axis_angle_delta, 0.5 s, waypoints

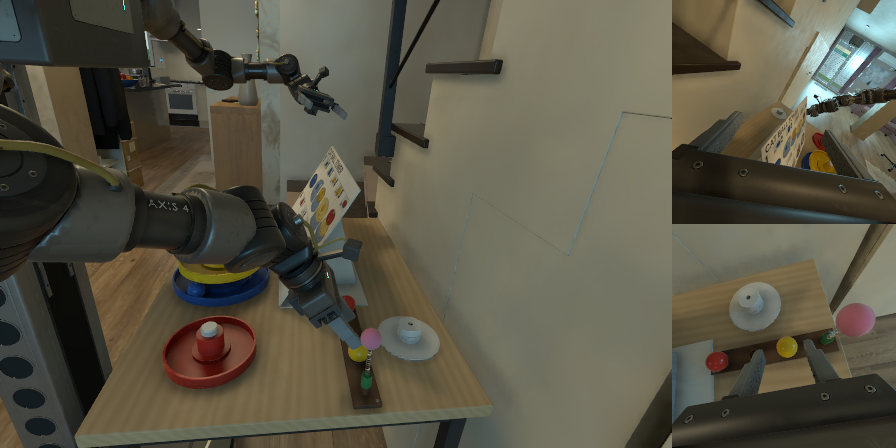R 544 -277 78, 59 0 -81, 0 -100 0, 54. L 553 332 362, 33 -92 -23, -89 -38 24, 110. Camera 439 -721 459, 14 91 -40, 99 -13 6

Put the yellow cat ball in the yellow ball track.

right position: 1.4 -0.1 -4.3
left position: 0.0 0.0 0.0
